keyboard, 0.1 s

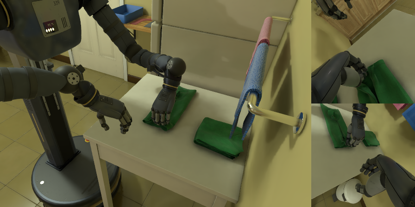R -116 494 510, 0 100 -1, 98 0 20, 34, tips 15 22 124, 21 71 125, 4 71 125, -12 71 122, -28 74 109. L 36 587 653, 3 100 7, 47 -8 88, 0, tips 15 -47 121, 21 -58 125, 4 -56 123, -12 -54 122, -27 -57 110. Base. Camera 1422, 2 61 79, 100 -4 0

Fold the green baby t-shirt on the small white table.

L> a2 s5
